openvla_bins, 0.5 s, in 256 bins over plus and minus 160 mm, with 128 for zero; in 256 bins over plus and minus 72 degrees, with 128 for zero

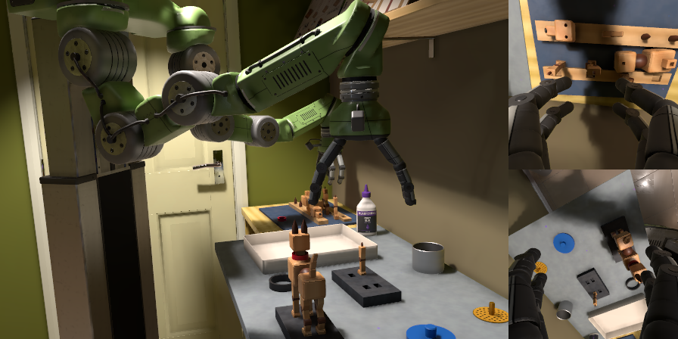R 170 40 748, 5 99 15, -97 1 23, 126, tips 18 -74 147, 18 74 147, -18 74 147, -18 -74 147. L 268 33 1643, 4 99 15, -28 -13 95, 54, tips 18 35 147, 18 -35 147, -18 -34 147, -18 35 147. Base. Camera 436, -5 -99 -16

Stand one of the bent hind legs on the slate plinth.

128 128 128 128 128 128 255 128 128 128 128 128 128 128 128 128 128 128 128 128 138 131 128 127 128 109 128 128 128 128 128 128 128 128 128 128 128 128 128 128 128
